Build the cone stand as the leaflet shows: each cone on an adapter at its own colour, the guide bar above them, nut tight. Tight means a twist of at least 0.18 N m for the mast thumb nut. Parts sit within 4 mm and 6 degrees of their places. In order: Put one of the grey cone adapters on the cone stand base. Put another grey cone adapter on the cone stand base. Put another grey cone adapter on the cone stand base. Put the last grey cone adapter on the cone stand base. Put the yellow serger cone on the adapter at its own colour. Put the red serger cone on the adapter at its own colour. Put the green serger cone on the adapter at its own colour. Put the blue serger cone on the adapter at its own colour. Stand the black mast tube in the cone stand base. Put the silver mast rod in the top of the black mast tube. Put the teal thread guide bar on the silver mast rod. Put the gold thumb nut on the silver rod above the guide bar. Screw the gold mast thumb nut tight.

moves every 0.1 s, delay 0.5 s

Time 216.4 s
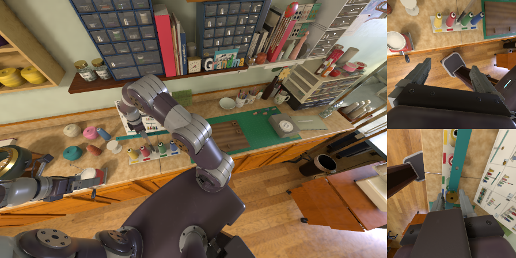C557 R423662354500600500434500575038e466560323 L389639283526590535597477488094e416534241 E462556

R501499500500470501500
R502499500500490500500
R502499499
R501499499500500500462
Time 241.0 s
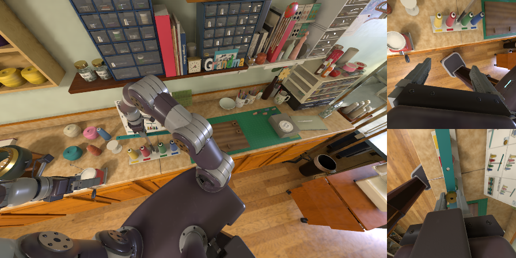C557 R423663354500600499500501600027e466560323 L389639283526590535597477488094e416534241 E462556

R502499499501552499500
R502499499501553499500
R502499499500553500500
R502499500500553500500
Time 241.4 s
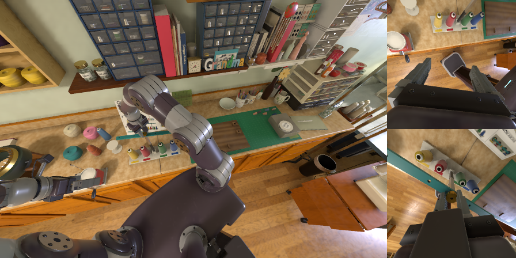C556 R423663354499600499573501569027e467560323 L389639283526590535597477488094e416534241 E462556

R502499500500552499500
R502499500500553499500
R502499499500553500500
R502499499500542500500
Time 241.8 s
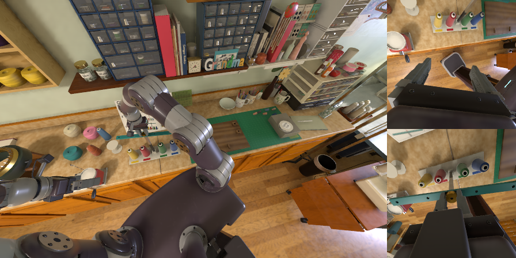C556 R423663354499600500600501494027e467560323 L389639283526590535597477488094e416534241 E462556

R502499499500521500500
hold
hold
R501499500500512500500
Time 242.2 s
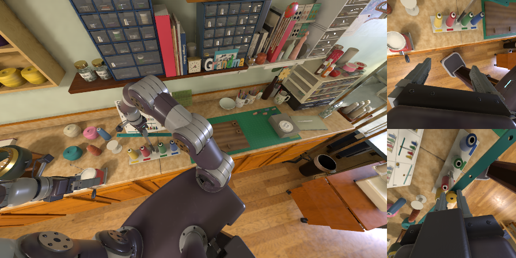C557 R423663354499600500566500425027e467560323 L389639283526590535597477488094e416534241 E462556

R501499500500521500500
R502499500500514500500
hold
hold
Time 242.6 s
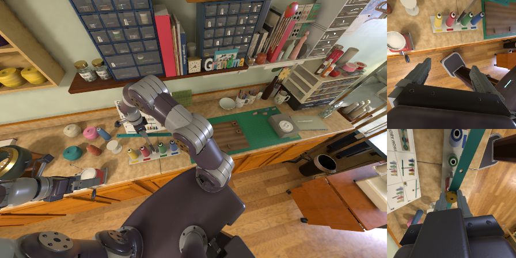C557 R423663354499600500552500415027e467560323 L389639283525590535597477488094e416534241 E462556

R501499499500501500500
hold
hold
R501499499500512500500
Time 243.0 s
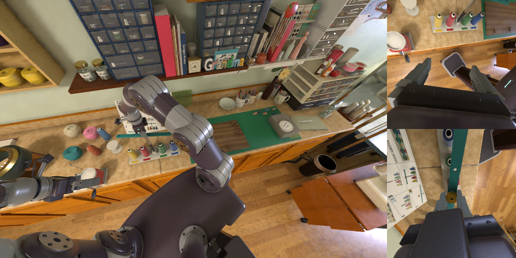C557 R423663354499600500535500406026e467560323 L389639283526590535597477488094e416534241 E462556

R502499499500521500500
R502499500500515500500
hold
hold
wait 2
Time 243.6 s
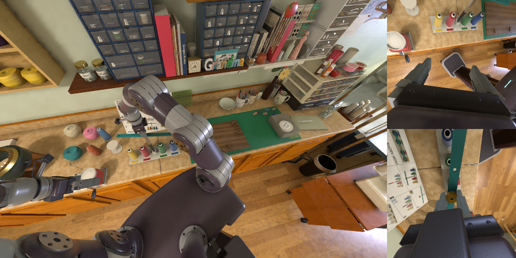C557 R423663354500600500525500403026e466560323 L389639283525590535597477488094e416534241 E462556

R501499499500487500500
R501499499500474500500
R502499499500481500500
R502499500500493500500
hold
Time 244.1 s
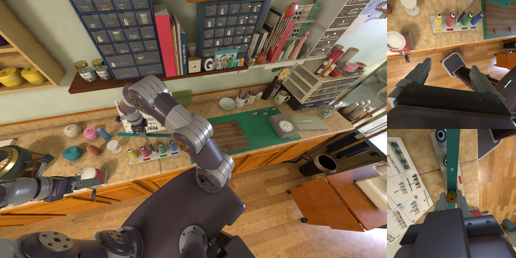C556 R423663354500600500517500402026e467560323 L389639283526590535597477488094e416534241 E462556

hold
R501499499500500500520
hold
hold
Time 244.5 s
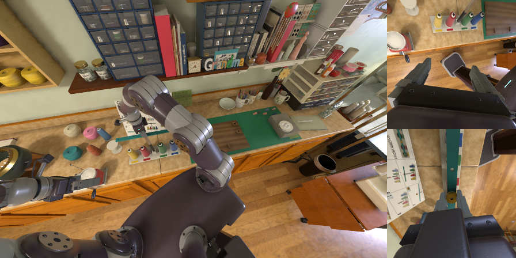C557 R423663354500600500542500409026e466560323 L389639283526590535597477488094e416534241 E462556

hold
R502497500
R502488500
R503480499
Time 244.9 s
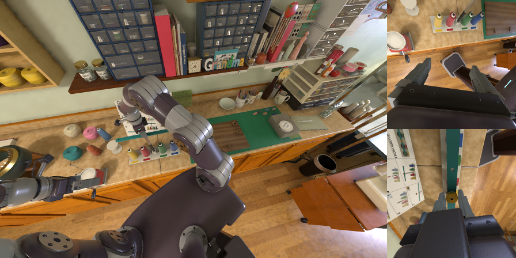C557 R423663354500600500542500409046e466561323 L389639283526590535597477488094e416534241 E462556

R509477494500500500506
R517479488500500500507
R526485481
R532490477500500500505
